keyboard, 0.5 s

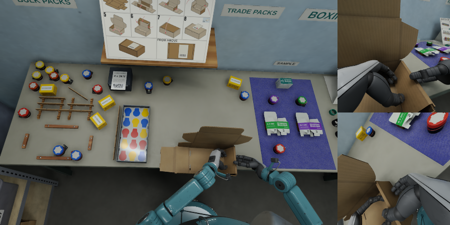R 378 1036 209, -94 24 25, 34 81 48, 51, tips 15 14 124, 21 80 125, 4 80 125. L 327 1058 209, 65 76 -2, 3 -6 -100, 40, tips 16 -20 124, 21 -74 125, 4 -75 125. Base. Camera 1095, 5 92 40, 100 -5 0

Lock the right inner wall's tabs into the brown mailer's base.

R> f2 w1 k1 j4 thumb 1 -1 0 L> d3 f13 s1 i1 j13 index 0 -1 0
